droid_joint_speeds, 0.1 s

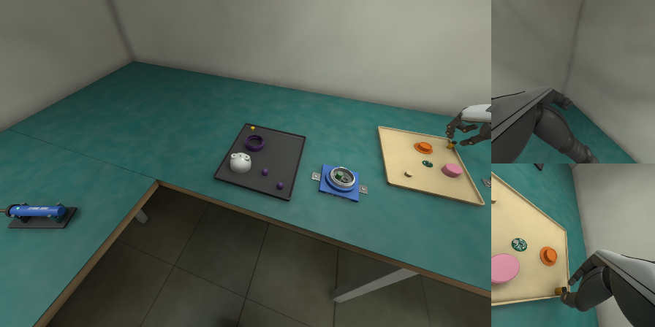R joints 99 55 -80 41 109 -55 -66, 689 -539 43, 21 -23 -95, 80 60 3, 7, tips 15 31 124, 15 63 125, 6 44 74. L joints 153 42 -84 117 74 -98 143, 530 153 432, 69 -45 -56, -57 -82 -4, 96, tips 15 12 123, 21 -106 124, 4 -106 125. Torso joints 158. Base. Camera 215 8 406, 66 7 -75, 10 -99 0

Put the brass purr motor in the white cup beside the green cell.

[-0.11, -0.02, 0.04, -0.01, 0.03, 0.08, -0.05, 0.93, 0.000, 0.000, 0.000, 0.000, 0.000, 0.000, 0.000, 0.000, 0.000, 0.00, 0.00, 0.00, 0.00, 0.00, 0.00, 0.00, 0.00, 0.000, 0.000, 0.000, 0.000, 0.000, 0.000, 0.000, 0.000, 0.000, 0.000, 0.000, 0.000, 0.00]
